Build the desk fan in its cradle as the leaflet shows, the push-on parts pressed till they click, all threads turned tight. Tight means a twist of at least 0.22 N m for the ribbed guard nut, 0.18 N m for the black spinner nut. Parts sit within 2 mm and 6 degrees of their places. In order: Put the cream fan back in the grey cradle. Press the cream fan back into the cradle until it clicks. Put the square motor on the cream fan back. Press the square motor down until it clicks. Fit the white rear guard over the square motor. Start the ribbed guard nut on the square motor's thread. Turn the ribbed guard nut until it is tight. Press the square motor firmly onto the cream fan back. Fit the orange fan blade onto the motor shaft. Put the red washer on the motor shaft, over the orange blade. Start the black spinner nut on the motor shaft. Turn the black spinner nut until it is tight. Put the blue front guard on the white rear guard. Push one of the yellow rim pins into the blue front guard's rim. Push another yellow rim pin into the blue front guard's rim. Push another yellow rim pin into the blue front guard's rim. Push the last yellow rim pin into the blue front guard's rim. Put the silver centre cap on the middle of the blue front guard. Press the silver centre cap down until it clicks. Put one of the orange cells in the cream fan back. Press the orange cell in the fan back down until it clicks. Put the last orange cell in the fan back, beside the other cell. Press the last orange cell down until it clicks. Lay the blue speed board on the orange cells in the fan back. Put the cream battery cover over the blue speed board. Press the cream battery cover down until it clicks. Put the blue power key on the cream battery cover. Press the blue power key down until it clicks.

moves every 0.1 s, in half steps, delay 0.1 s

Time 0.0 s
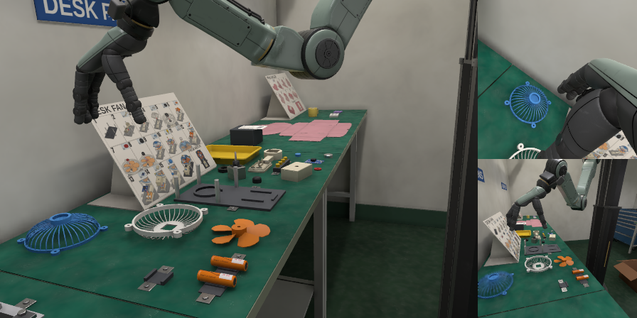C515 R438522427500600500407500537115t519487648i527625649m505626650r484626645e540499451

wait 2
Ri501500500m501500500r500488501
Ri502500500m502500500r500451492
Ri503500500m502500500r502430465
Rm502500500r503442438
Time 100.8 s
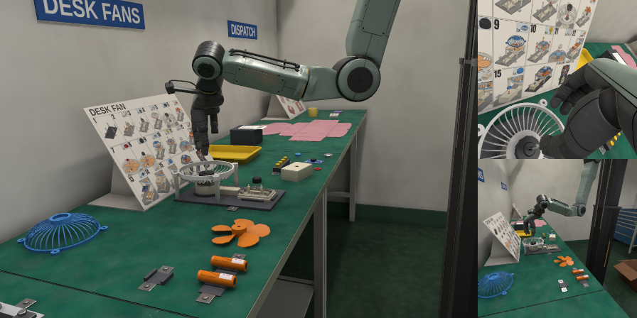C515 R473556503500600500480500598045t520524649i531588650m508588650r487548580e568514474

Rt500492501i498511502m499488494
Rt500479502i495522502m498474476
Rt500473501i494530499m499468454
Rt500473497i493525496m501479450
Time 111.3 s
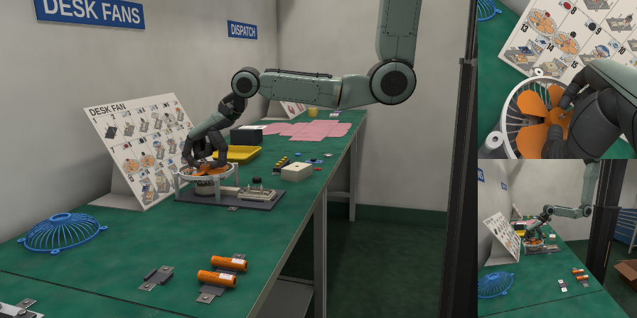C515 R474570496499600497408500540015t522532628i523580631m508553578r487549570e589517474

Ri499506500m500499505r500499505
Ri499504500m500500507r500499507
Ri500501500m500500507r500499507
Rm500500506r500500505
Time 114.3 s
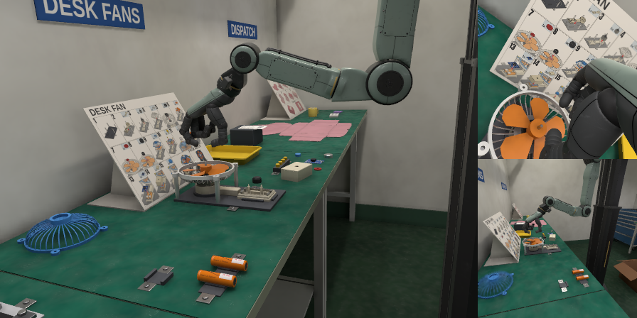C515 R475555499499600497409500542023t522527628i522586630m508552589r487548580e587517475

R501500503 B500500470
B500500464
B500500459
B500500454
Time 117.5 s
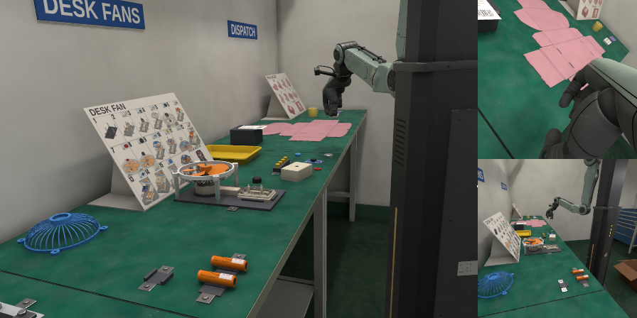C515 R584556604497600499500501600023t522527628i522586630m508552589r487548580e610517491

B472500501
B462500501
B454500501
B448500501
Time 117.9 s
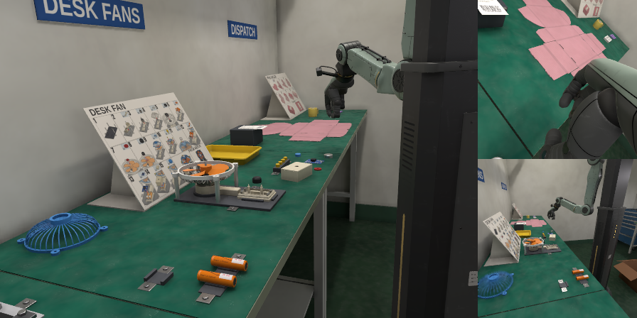C515 R584556590497600499500501600023t522527628i522586630m508552589r487548580e610517475

B444500500
B443500500
B445500501
B449500501
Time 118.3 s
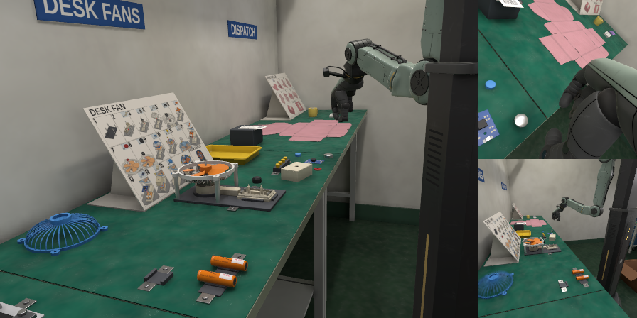C515 R585555562497600500500500600023t522527628i522586630m508552589r487548580e611517451

B454500500
B463500500
B473500500
B483500500
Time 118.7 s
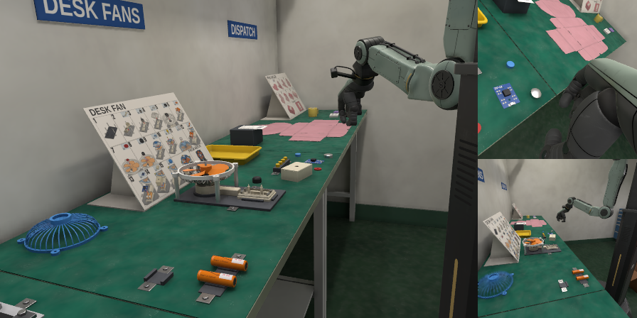C515 R586555546497600500500500600023t522527628i522586630m508552589r487548580e612517434

B494500501
B500500504
B501500510
B500500517
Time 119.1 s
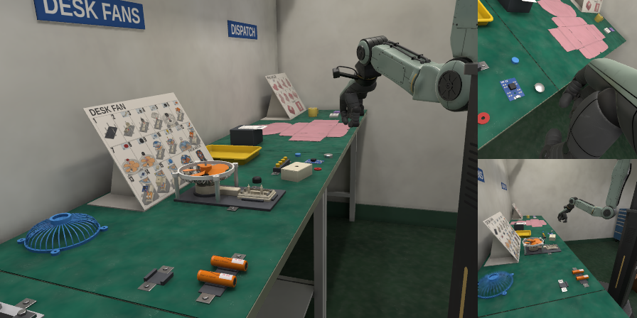C515 R585556544497600500499500600023t522527628i522586630m508552589r487548580e611517432

B500500523
B500500528
R498500499 B500500534
B500500540
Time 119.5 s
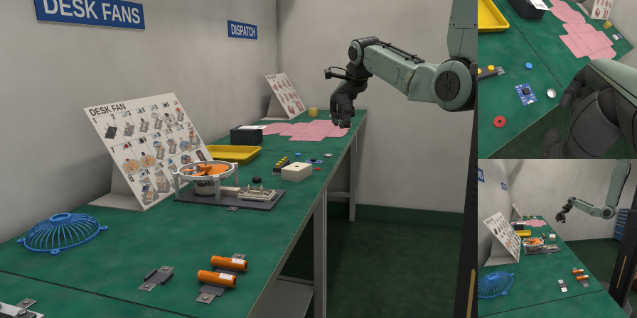C515 R574555541497600499491500600023t522527628i522586630m508552589r487548580e609517432

B500500545
B500500549
B500500553
B500500557
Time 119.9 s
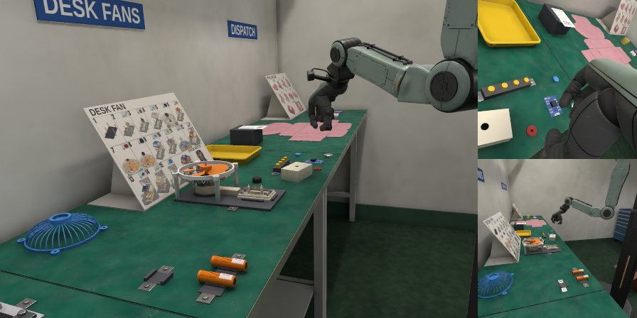C515 R555555534497600499477500597023t522527628i522586630m508552589r487548580e605517431

B500500560
R498500499 B500500562
B500500565
B500500567
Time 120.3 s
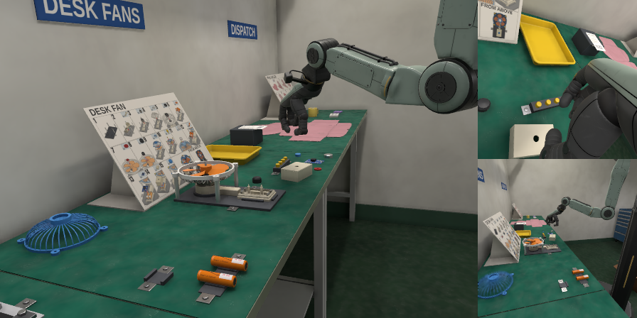C515 R532555521497600498459500591023t522527628i522586630m508552589r487548580e601517429

B500500568
B500500568
B500500568
B500500568
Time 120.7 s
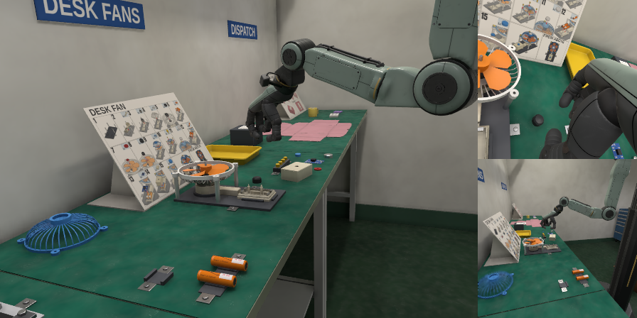C515 R508555498498600498439500579023t522527628i522586630m508552589r487548580e596517426

B500500567
B500500565
B500500562
B500500560
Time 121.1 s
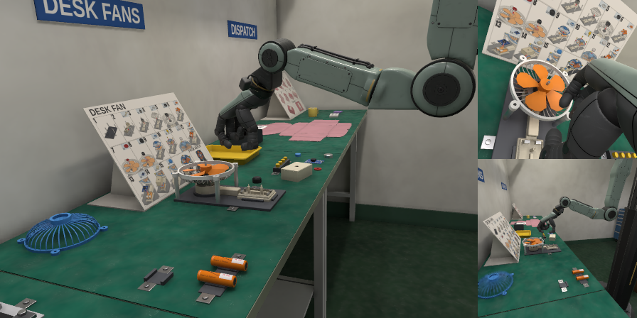C515 R491555475498600497425500566023t522527628i522586630m508552589r487548580e593517422

B500500557
B500500553
B500500548
R501500503 B500500543
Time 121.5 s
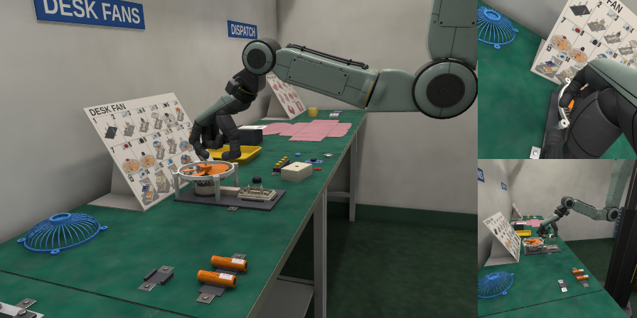C515 R482555457499600497416500554023t522527628i522586630m508552589r487548580e590517418

B500500538
B500500533
B500500527
B500500521
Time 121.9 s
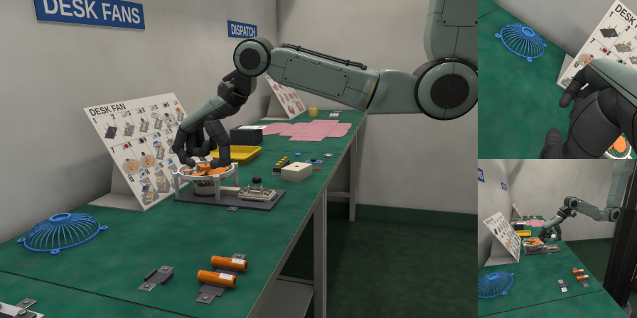C515 R477555441499600497410500543023t522527628i522586630m508552589r487548580e589517416

B500500516
R501500503 B500500510
hold
hold
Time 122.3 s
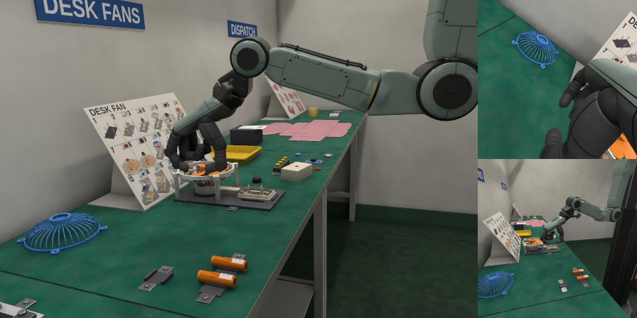C515 R476555436499600497408500540023t522527628i522586630m508552589r487548580e589517415

R502498504
R511484516
R525472532t500503500i500497500m500500499r500500499
R544484555t500501500i500499500m500500501r500501500
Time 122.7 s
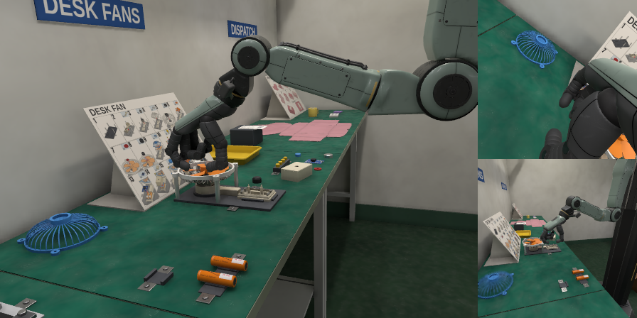C515 R478553439499600497408500540023t522527628i522586630m508552589r487548580e590517415

R559504576r500501500
R564516583501498498500t500503499i500497499m500500498r500500498
R564516583t500500501i500500501m499500500r500499500
R562516582t500501500i500498500m500500499r500499500
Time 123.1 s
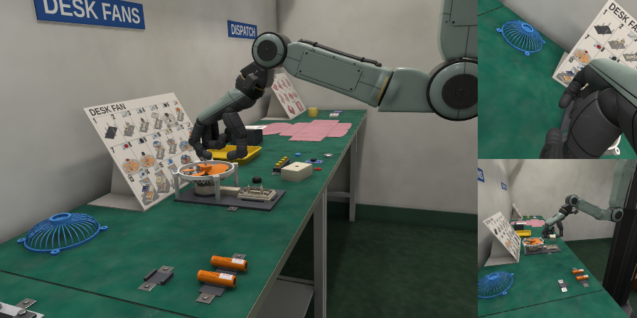C515 R491554455499600497408501539019t522530628i523583630m508552588r487549578e597517413

R562516582503500499500i500500501m500500501r500500501
R564518583
R564518583m500500501
R564516583
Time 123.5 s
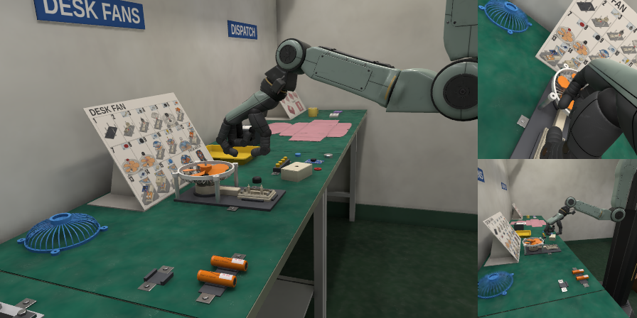C515 R507558476499600497408500539019t522530628i523583631m508552589r487548579e598517411

R564516583i500500499
R564516583
R564516583504498498500
R564516583
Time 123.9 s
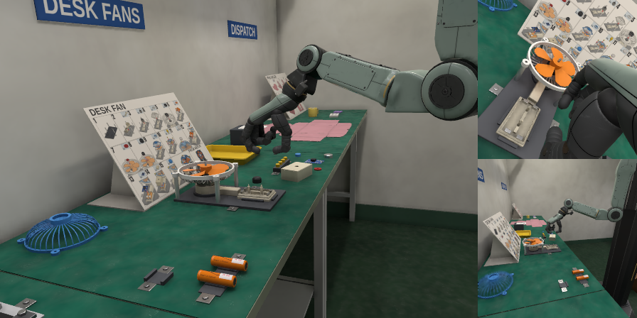C515 R521562494499600498408500538019t522530628i523583630m508552590r487548579e594517415

R564514583
R564514583
R564516583
R563516585
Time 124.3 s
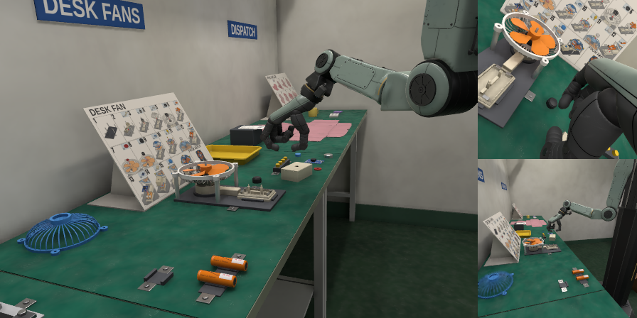C515 R536565513499600499407500538019t522530628i523583630m508552590r487548579e592516425

R562514582
R562514582502498497500
R564516583
R562518582503500499500
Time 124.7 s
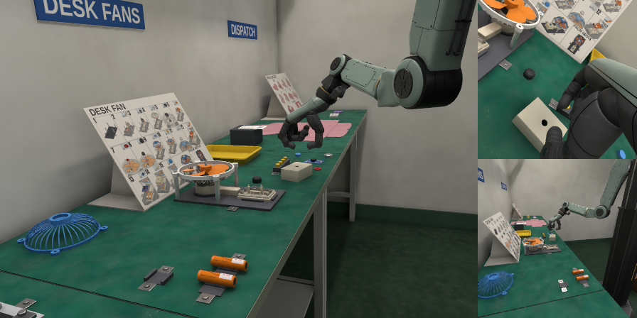C515 R548568529500600499407500537019t522530628i523583630m508552590r487548579e592513441

R556522574
R540534550
R520540524
R505526508
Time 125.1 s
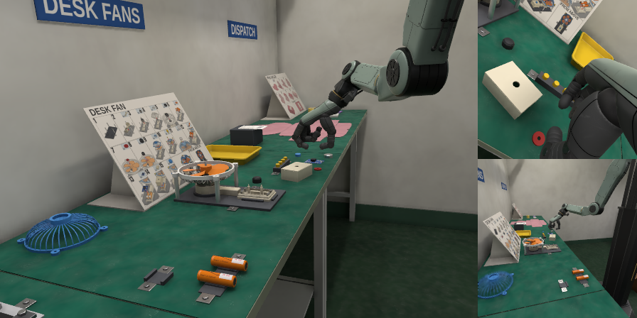C515 R559576543499600499407500537019t522530628i523583630m508552590r487548579e593510452

R500508500
hold
hold
R504520498
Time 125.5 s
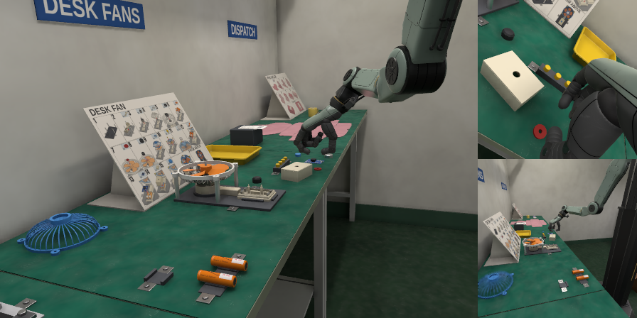C515 R559577543500600500407500537019t522530628i523583630m508552590r487548579e593510452

R507540497
R507548497
R505544499
R505534499
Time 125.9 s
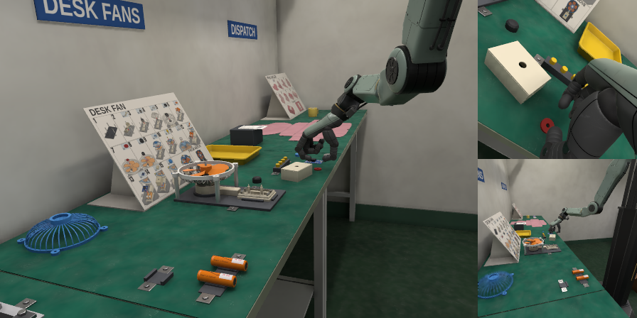C515 R560586543500600500407500537019t522530628i523583630m508552590r487548579e594509453

R503522499
R500512500
hold
hold
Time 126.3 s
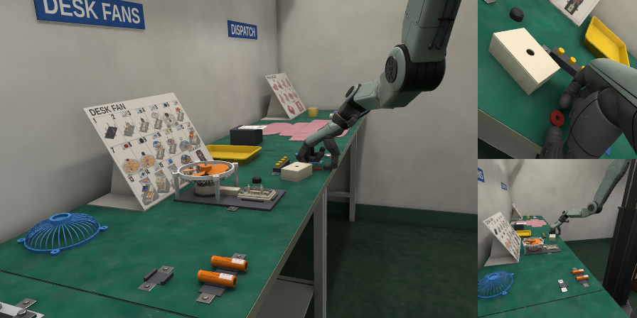C515 R560590543500600500407500537019t522530628i523583630m508552590r487548579e594509454

hold
Rt500503501i500497501
Rt500504501i500496501
Rt500504500i500495500
Rt500503500i501495500
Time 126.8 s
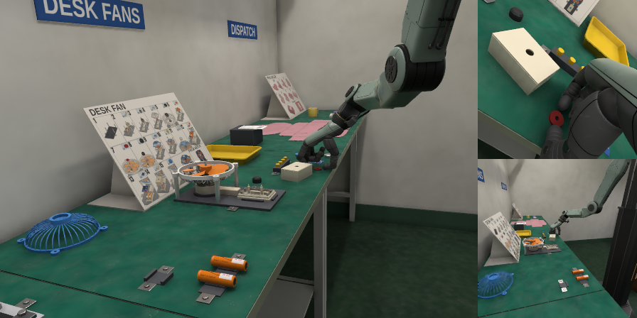C515 R560590543500600500407500537013t522533629i523579631m508552590r487548579e594509454

Ri501495500
Rt500502500i500495500
Rt500502500i500495500
Rt500503500i500495500
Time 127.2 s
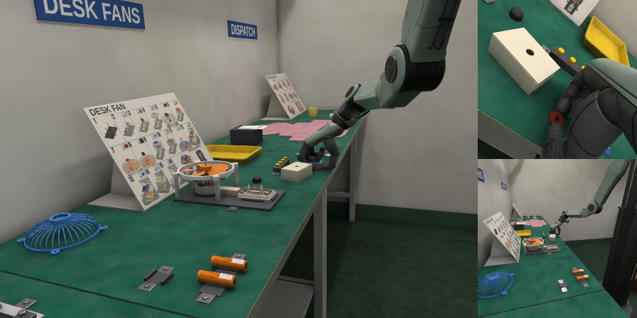C515 R560590543500600500407500537008t522536629i524573630m508552590r487548579e594509454

Rt500499500i500499500
Rt500501499i500498499m500500499r500500499
Rt501502498i501497498m500500496r500500496
hold
Rt500504499i500496499m500500496r500500496
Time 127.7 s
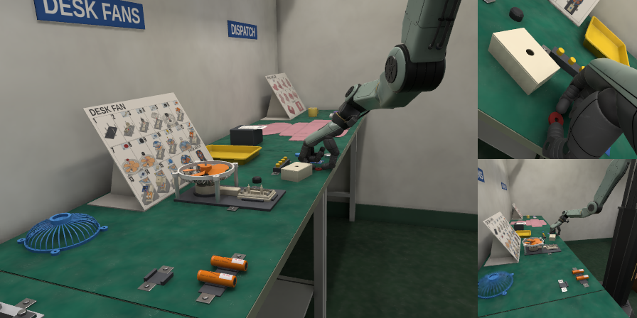C515 R561590543500600500407500537007t523536628i524573630m508552586r487548576e594509454

Ri500496499m500500496r500500497
Rm500500496r500500497
Ri501496498m500500496r500501497
hold
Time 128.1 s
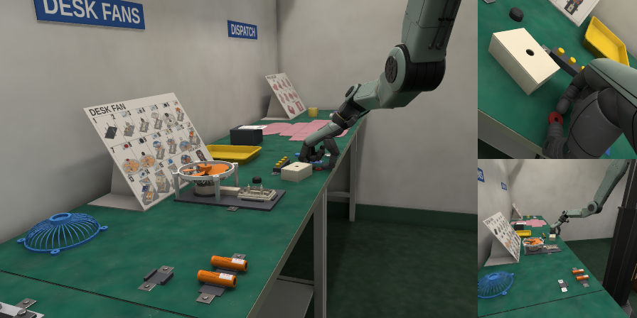C515 R560590543500600500407500537007t523536629i524572631m508552581r487549572e594509454

R500496500m500501497r500501498
R500488500
R498474499i501496498m500501498r500501498
R497462498
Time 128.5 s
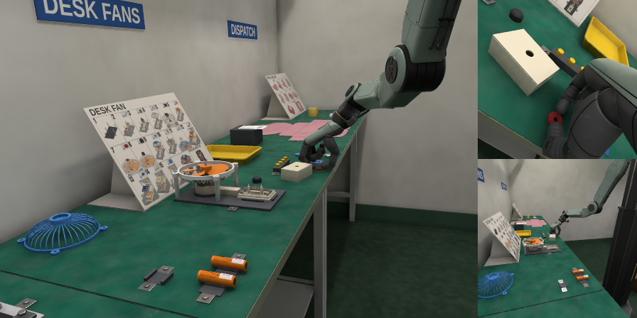C515 R561588543500600500407500537007t522537629i524572631m508553579r487550570e594509453

R482452491
R460444478
R439450465
R423466458
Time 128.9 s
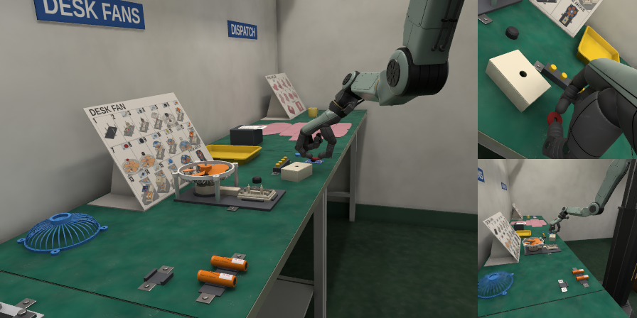C515 R555577540500600500407500537007t522536629i525572630m508554578r487550569e592512446

R414478452499500502500
R412482451501500503500
R413480454501500503500
R412480451
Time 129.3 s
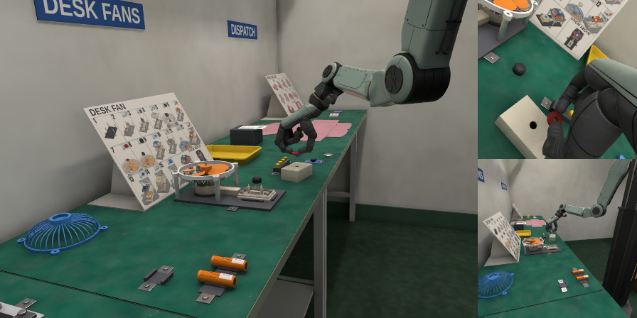C515 R536572529500600501407499537007t522536629i525572630m508554578r487550569e588514439

R412480451500500504500
R414480452
R413480454501500503500
R414480452501500503500
